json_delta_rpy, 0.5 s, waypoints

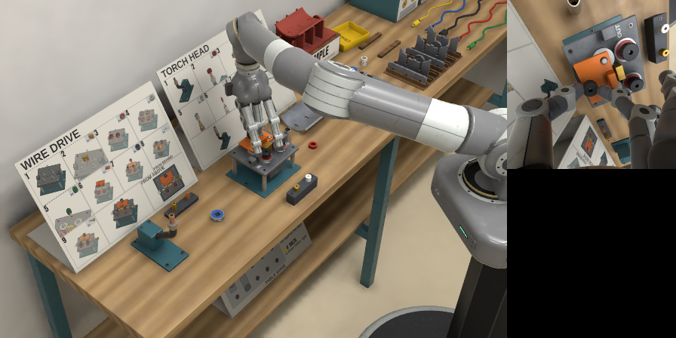R 481 -462 991, -2 10 -99, -17 98 10, 19, tips 0 -24 176, 30 104 171, 0 19 178, -30 105 172. Base. Camera 878 988 2221, -20 -71 -68, -96 26 0

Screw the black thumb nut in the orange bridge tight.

{"arm": {"position": {"x": -0.3, "y": 0.2, "z": -0.6}, "rotation": {"roll": 0.0, "pitch": 0.0, "yaw": -26.4}, "grip": 0.03, "thumb": {"thumb_x": 0.0, "thumb_y": 8.4, "thumb_z": -2.7}, "index": {"index_x": 0.0, "index_y": -9.3, "index_z": 5.4}, "middle": {"middle_x": 0.0, "middle_y": -13.9, "middle_z": -5.0}, "ring": {"ring_x": 0.0, "ring_y": -8.0, "ring_z": 4.2}}, "base": {"forward": -0.6, "left": 0.0, "turn_left": 0.0}}
